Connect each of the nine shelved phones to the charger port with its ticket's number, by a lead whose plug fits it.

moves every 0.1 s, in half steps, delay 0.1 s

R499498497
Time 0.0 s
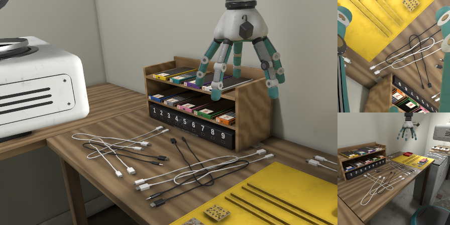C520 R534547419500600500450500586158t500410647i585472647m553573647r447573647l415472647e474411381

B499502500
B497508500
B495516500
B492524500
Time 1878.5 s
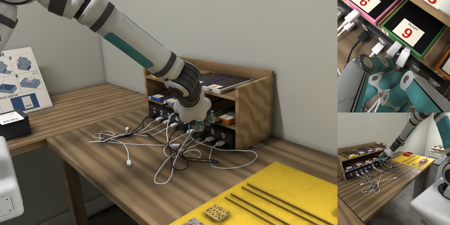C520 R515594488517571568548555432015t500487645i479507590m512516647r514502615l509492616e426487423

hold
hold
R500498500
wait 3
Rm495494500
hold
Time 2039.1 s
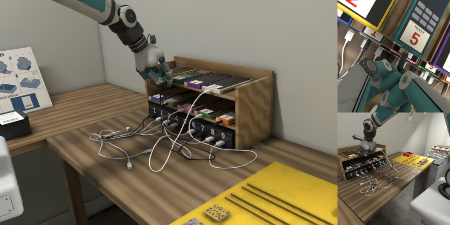C520 R491570518544586524534509407004t500498639i479507589m506512647r515502613l509494616e400478433

R502496501499500497500t500507494m497487494
R504496500t500506493m497483493
R504498500498498499500
hold
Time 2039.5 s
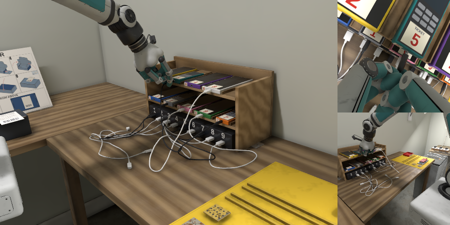C520 R492570518545586524535508406003t500499637i479507589m506511647r515502613l509494615e400478434

R502498501501500498500
hold
hold
hold
R501498498502500501500
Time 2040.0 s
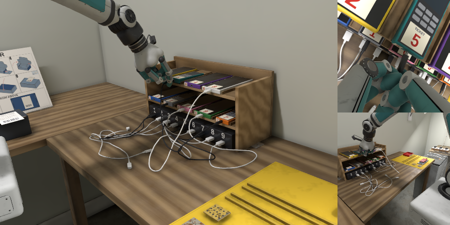C520 R492570518546586523535507406002t500498636i479507589m505510647r515502613l509494616e400478434

R499498497503500502500
R498498499505500503500
R498498499505498503500
R497498496503498502500
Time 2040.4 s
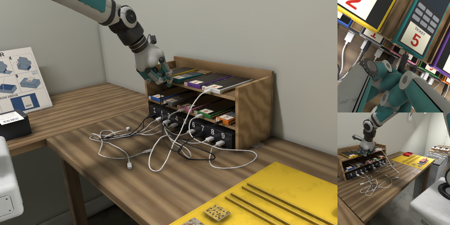C520 R492570519544586525534510407002t500499636i479507589m505510647r515502613l509494616e400478433

R497498496503500502500
hold
hold
Rt500492501m506508500
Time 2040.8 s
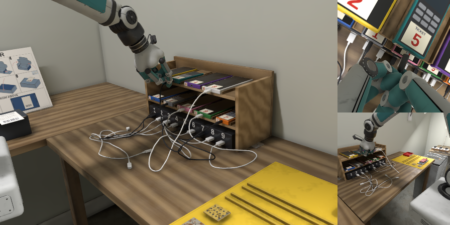C520 R491571519543586527534512407002t500499636i479507589m505510647r515502613l509494616e400478433

Rt500486499
Rt500483503m507508500
Rt500483502m507508500
Rt500479504
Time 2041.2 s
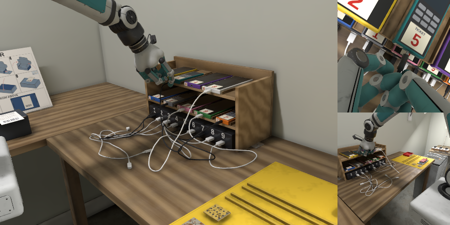C520 R491571519543586527535512407021t500481638i479507589m512518647r515502613l509494616e400478433

Rt500480504m502502500
Rt500487503
Rt500494502
hold
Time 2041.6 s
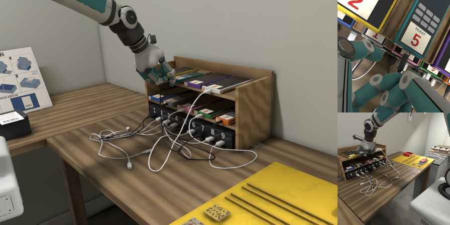C520 R491571519543586527535512407036t500461643i479507589m514520647r515502613l509494616e400478433

Rt500498501
Rt500498501
Rt500498502
Rt500509501m497495499
Rt500517503
Rt500517503m497495500
Rt500514501
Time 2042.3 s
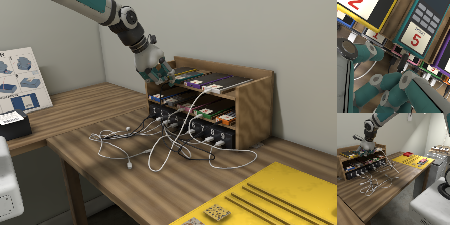C520 R491571519543586527535512407026t500472646i479507589m512516646r515502613l509494616e400478433

Rt500507500m499499500
Rt500504500
Rt500502500
hold
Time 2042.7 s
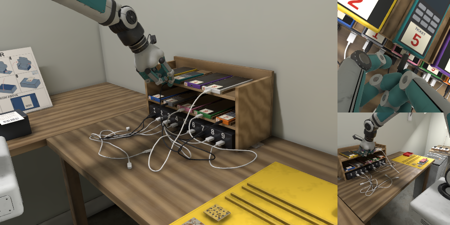C520 R491571519543586527535512407018t500483646i479507589m511515646r515502613l509494616e400478433

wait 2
R499498497498498503500
R500496496495498509500
R500496496493498512500
R500496496492496514500
